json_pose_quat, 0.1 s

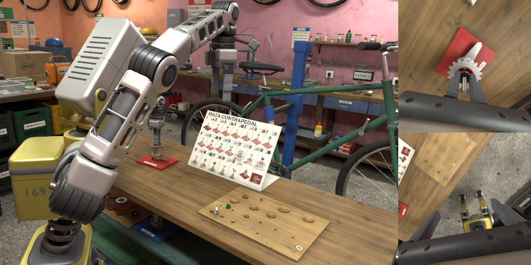R 403 26 497, 0 0 -100, 0 -100 0, 110. L 287 713 119, 0 0 -100, -41 -91 0, 20. Base. Camera 153 -822 661, 21 93 -31, 98 -21 3
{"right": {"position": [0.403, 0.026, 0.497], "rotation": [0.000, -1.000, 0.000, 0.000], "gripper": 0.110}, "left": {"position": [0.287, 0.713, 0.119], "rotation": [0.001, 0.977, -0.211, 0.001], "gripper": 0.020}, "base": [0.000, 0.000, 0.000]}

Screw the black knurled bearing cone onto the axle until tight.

{"left": {"rotation": [0.001, 0.903, -0.430, 0.000], "gripper": 0.000}}
